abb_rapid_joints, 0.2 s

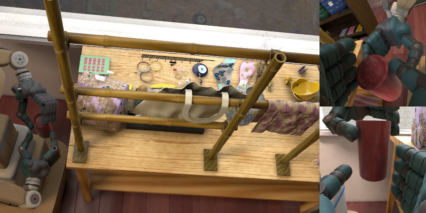R joints -3 -3 47 84 -92 -46, 217 51 736, -9 100 1, 100 9 0, 79, tips 0 -54 181, 43 51 184, 14 51 184, -14 51 184, -43 51 184. L joints -44 4 113 81 -64 -40, 207 104 828, 49 -78 -39, -85 -32 -43, 61, tips 0 44 180, 43 -42 183, 14 -42 183, -14 -42 183, -43 -42 183. Torso joints 602. Camera 646 -526 2448, 3 44 -90, 98 15 11
T_ROB_R: MoveAbsJ [-2.6,-3.0,46.8,84.0,-92.2,-46.2], vmax, fine, tool0;
T_ROB_R: g_MoveTo 78.8;
T_ROB_R: Set_thumb [0.0,-53.8,180.7];
T_ROB_R: Set_index [42.7,50.8,183.6];
T_ROB_R: Set_middle [14.2,50.8,183.6];
T_ROB_R: Set_ring [-14.2,50.8,183.6];
T_ROB_R: Set_little [-42.7,50.8,183.6];
T_ROB_L: MoveAbsJ [-44.3,4.1,112.7,81.2,-64.3,-39.5], vmax, fine, tool0;
T_ROB_L: g_MoveTo 60.6;
T_ROB_L: Set_thumb [0.0,44.5,179.7];
T_ROB_L: Set_index [42.7,-41.9,183.4];
T_ROB_L: Set_middle [14.2,-41.9,183.4];
T_ROB_L: Set_ring [-14.2,-42.0,183.4];
T_ROB_L: Set_little [-42.7,-41.9,183.4];
Set_torso [602.5];

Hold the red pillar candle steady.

T_ROB_R: MoveAbsJ [-1.3,-4.9,43.2,82.6,-90.0,-48.4], vmax, fine, tool0;
T_ROB_R: g_MoveTo 79.4;
T_ROB_R: Set_thumb [0.0,-54.3,180.7];
T_ROB_R: Set_index [42.7,51.0,183.6];
T_ROB_R: Set_middle [14.2,51.0,183.6];
T_ROB_R: Set_ring [-14.2,51.0,183.6];
T_ROB_R: Set_little [-42.7,51.0,183.6];
T_ROB_L: MoveAbsJ [-44.2,4.4,112.5,81.7,-64.2,-39.2], vmax, fine, tool0;
T_ROB_L: g_MoveTo 45.7;
T_ROB_L: Set_thumb [0.0,22.8,175.1];
T_ROB_L: Set_index [42.7,-33.0,182.4];
T_ROB_L: Set_middle [14.2,-33.0,182.4];
T_ROB_L: Set_ring [-14.2,-32.1,181.4];
T_ROB_L: Set_little [-42.7,-33.0,182.4];
